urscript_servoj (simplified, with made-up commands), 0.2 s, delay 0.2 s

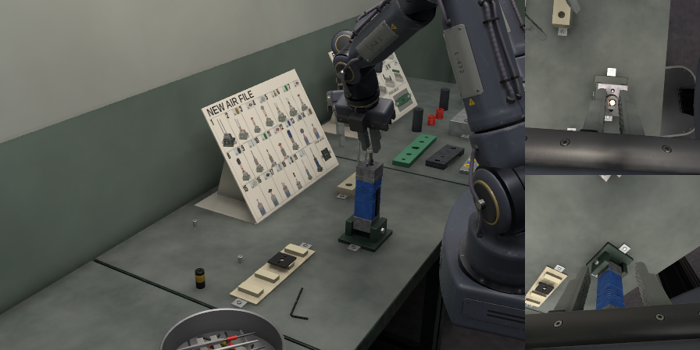R joints 18 29 11 98 -12 64 56, 430 -245 182, -18 27 -95, -83 -56 0, 53. L joints -51 39 -17 102 24 44 100, 363 -121 226, -8 -41 -91, -98 19 0, 14. Torso joints 542. Base. Camera 77 1126 721, 36 -84 -41, -92 -39 -2
right: servoj([0.3056, 0.5090, 0.1901, 1.7023, -0.2122, 1.1186, 0.9824])
right: rq_move(133)
left: servoj([-0.8928, 0.6737, -0.2891, 1.7828, 0.4153, 0.7637, 1.7495])
left: rq_move(222)
set_torso([0.542])
set_base([0.000, 0.000, 0.0000])

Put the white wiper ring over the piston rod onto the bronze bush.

left: servoj([-0.8546, 0.7268, -0.2619, 1.8109, 0.4445, 0.6888, 1.6990])
left: rq_move(188)
